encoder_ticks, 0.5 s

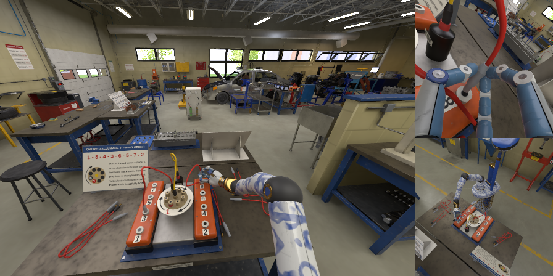R joints -6 52 16 90 113 47 -63, 664 370 162, 43 88 -20, 90 -44 3, 10, tips 0 -19 146, 8 7 143, -7 6 143. Torso joints 558. Base. Camera 29 174 752, 86 22 -46, 25 -97 0
1984,2644,2231,3069,3334,2578,1335,10,0,-19,146,8,7,143,-7,6,143,558,0,0,2048

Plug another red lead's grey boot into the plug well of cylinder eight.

1984,2650,2231,3067,3342,2584,1320,0,0,1,137,-5,-2,134,5,-3,134,558,0,0,2048
